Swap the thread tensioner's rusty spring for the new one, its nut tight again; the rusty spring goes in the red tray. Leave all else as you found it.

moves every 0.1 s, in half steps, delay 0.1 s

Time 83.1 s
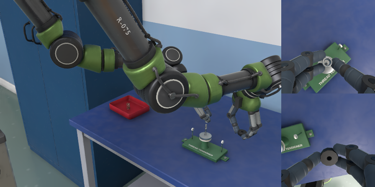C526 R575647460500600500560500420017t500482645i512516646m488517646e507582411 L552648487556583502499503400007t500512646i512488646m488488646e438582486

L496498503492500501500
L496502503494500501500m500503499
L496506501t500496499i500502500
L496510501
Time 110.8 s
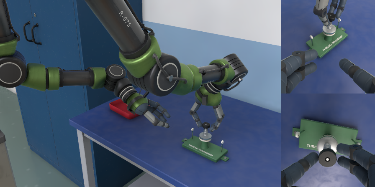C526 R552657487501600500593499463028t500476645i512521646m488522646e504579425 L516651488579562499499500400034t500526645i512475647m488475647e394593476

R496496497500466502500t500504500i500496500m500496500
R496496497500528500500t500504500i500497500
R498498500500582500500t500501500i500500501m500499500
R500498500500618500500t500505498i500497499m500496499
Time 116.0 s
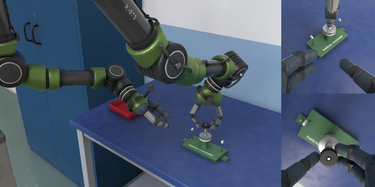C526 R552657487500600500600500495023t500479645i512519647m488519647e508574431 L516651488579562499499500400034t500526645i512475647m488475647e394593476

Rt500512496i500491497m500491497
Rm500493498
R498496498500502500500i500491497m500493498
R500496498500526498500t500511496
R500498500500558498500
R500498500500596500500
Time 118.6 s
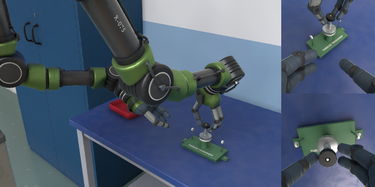C526 R552657487501600500576499435030t500476645i512523646m488523646e501582422 L516651488579562499499500400034t500526645i512475647m488475647e394593476

R496496497500404502500m500496500
R496496497500460502500t500505500i500496500m500495500
R496496497500522502500t500502499m500497499
R498498500500576500500t500506498i500495498m500494498
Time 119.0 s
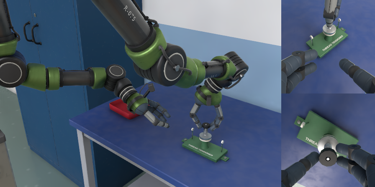C526 R552657488500600501599500489024t500478646i512520647m488519647e508575430 L516651488579562499499500400034t500526645i512475647m488475647e394593476

R498498500500614500500t500510496i500492497m500492497
R500498500500634500500t500511497
R500498500502642500500
R500496500502646500500t500511496i500493498m500494498
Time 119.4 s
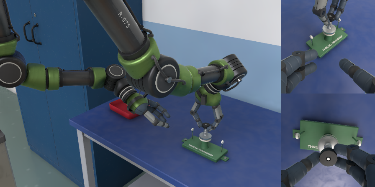C526 R552657487500600499580499440019t500481645i512517646m488515645e502581423 L516651488579562499499500400034t500526645i512475647m488475647e394593476

R502496500502646500500t500512496m500493498
R502498500502644500500
R502498500502638498500t500511496
R502496500502622498500t500506498i500496499m500496499
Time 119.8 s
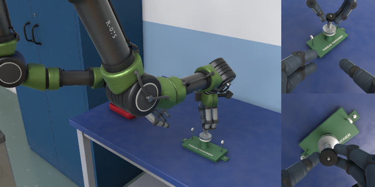C526 R552657488499600499510499401018t500481645i512517646m488515646e490587414 L516651488579562499499500400034t500526645i512475647m488475647e394593476

R502496500503596496500t500501500i500499500m500499500
R502496500503550496500t500499500i500501500m500501500
R500498498500490498500t500497500i500503500m500502500
R500498498500434500500t500496500i500503500m500503500
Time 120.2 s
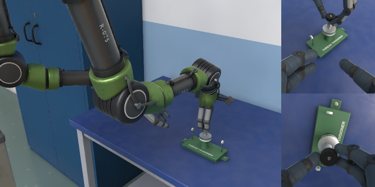C526 R552657488500600500453500411020t500480645i512518646m488517646e484590411 L515651488579562499499500400034t500526645i512475647m488475647e394593476

R498500498500392500500i500503500
R498500500500368500500m500503500
R496498501502358500500i500502500m500503500
R496496501502354500500t500499500i500502500m500503500
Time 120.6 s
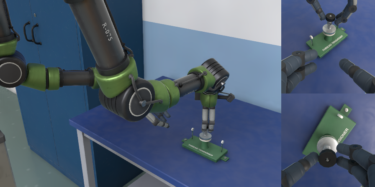C526 R553657487500600499499499400027t500477645i512522646m488520646e489588413 L516651488579562499499500400034t500526645i512475647m488475647e394593476

R496496499502354500500
R498496500502354500500t500499500m500502500
R496496499502354502500
R496496499500368502500t500504500i500496500m500496500
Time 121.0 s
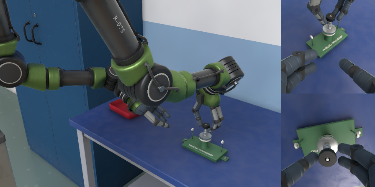C526 R552657487501600500573499432030t500476645i512523646m488523646e500582421 L516651488579562499499500400034t500526645i512475647m488475647e394593476

R496496499500398502500
R496496497500448502500t500504500i500496500
R496496499500510502500t500501500i500499500m500499500
R498498500500566500500t500504498i500497499m500498499
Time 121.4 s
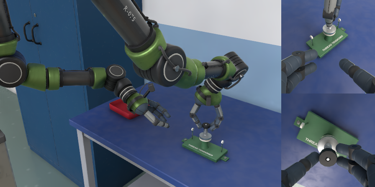C526 R552657488500600501599500488024t500479645i512520646m488519646e508575430 L516651488579562499499500400034t500526645i512475647m488475647e394593476

R498498500500608500500t500510497i500493498m500493498
R500498498500630500500t500513496i500491497m500491497
R500496500502642500500
R500498500502644500500i500492498
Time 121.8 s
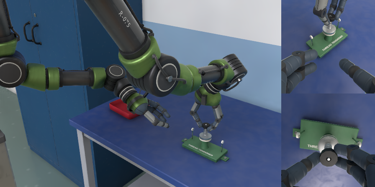C526 R552657488501600499583499444018t500481644i512517646m488516645e502580423 L515651488579562499499500400034t500526645i512475647m488475647e394593476

R502498500502646500500i500493498
R502496498502644500500t500511496
R502496498502640498500
R502496498502628498500t500507498i500495499m500496499
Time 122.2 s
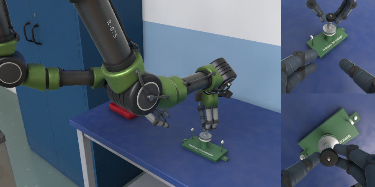C526 R552657488499600499515499401018t500482645i512517646m488516645e491587414 L516651488579562499499500400034t500526645i512475647m488475647e394593476

R502496500503602496500t500502500i500499500m500499500
R502496500503562496500t500499500i500501500m500501500
R500498498503502496500t500498500i500502500m500502500
R498498498500446498500t500496500i500503500m500503500
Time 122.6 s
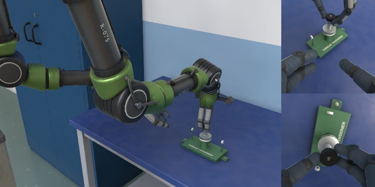C526 R553657488499600500454500411020t500481645i512518646m488517646e484590411 L516651488579562499499500400034t500526645i512475647m488475647e394593476

R498500498500400500500i500503500
R498498500500372500500m500503500
R498498502502358500500i500502500
R498496502502354500500
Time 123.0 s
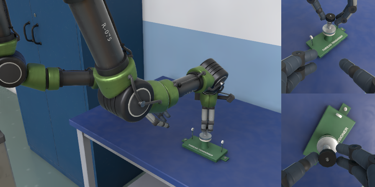C526 R552657487500600499495499400026t500477645i512521646m488520646e488588413 L516651488579562499499500400034t500526645i512475647m488475647e394593476

R496496501502354500500
R498496500502354500500t500499500i500501500m500502500
R496496499502354502500i500502500
R496496497500364502500t500504500i500496500m500497500
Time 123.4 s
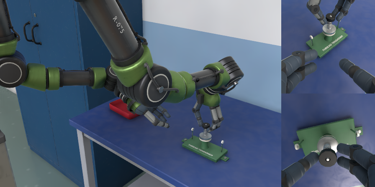C526 R552657487501600500571499429028t500477645i512522646m488521646e499582421 L516651488579562499499500400034t500526645i512475647m488475647e394593476

R496496497500392502500
R496496497500426502500
R496496497500460502500t500501500i500501500m500501500
Rt500504499i500499500m500499500
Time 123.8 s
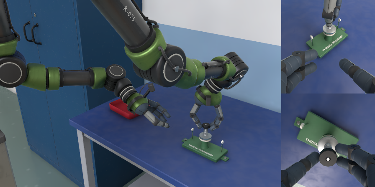C526 R552657487500600501599500488023t500479645i512519646m488519646e508575430 L516651488579562499499500400034t500526645i512475647m488475647e394593476

R498498498500494500500t500508497i500495498m500496499
Rt500512495i500492497m500492497
Rt500509496i500494498m500494498
Rt500509496i500494498m500494498
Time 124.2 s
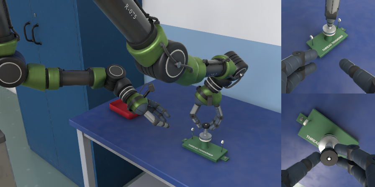C526 R552657487499600500600501496019t500481644i512518646m488518646e509573431 L516651488579562499499500400034t500526645i512475647m488475647e394593476

R500496498500524498500t500509497
R500496500500556498500t500510497i500493498m500493498
R500498500500594500500
R500498500500620500500
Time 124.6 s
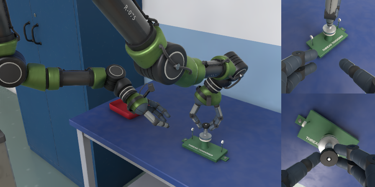C526 R552657487500600500599500485019t500481644i512517645m488518645e507575430 L516651488579562499499500400034t500526645i512475647m488475647e394593476

R500496500502636500500
R500496500502644500500
R502498500502648500500
R502498500502648500500
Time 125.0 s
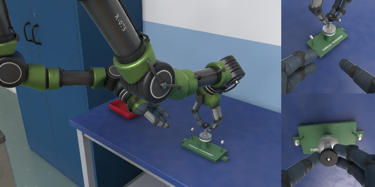C526 R552657488501600499565499424018t500481644i512516645m488517645e499583420 L515651488579562499499500400034t500526645i512475647m488475647e394593476

R502496498502644500500
R502496498504640499500
R502496500504622499500t500506498i500497499m500497499
R502496500504594497500t500501500i500501500m500501500
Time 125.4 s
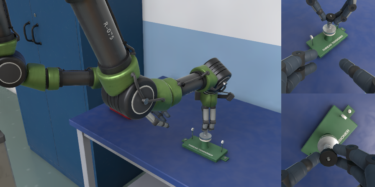C526 R552657488499600498489498401018t500481644i512516645m488517645e488588413 L515651488579562499499500400034t500526645i512475647m488475647e394593476

R500496500503544496500t500498500i500502500m500502500
R500498498502484498500t500497500i500502500m500502500
R498498498500430500500t500496500i500503500m500502500
R498498498500390500500
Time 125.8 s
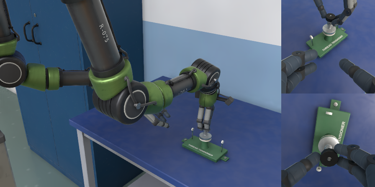C526 R553657488500600500456500410022t500479645i512518646m488520646e484590411 L516651488579562499499500400034t500526645i512475647m488475647e394593476

R498498500500368500500
R496498501502358500500
R496496501502354500500
R496496501504354501500i500502500m500501500
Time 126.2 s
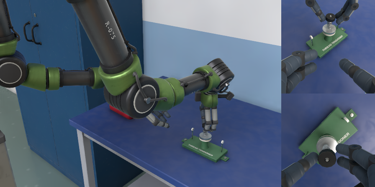C526 R552657487500600499522499402027t500476645i512520646m488521646e492587415 L516651488579562499499500400034t500526645i512475647m488475647e394593476

R498496500502354500500t500499500m500502500
R498496500502354502500i500502500
R496496499500372502500t500503501i500497501m500497501
R496496499500400502500i500497501m500497501
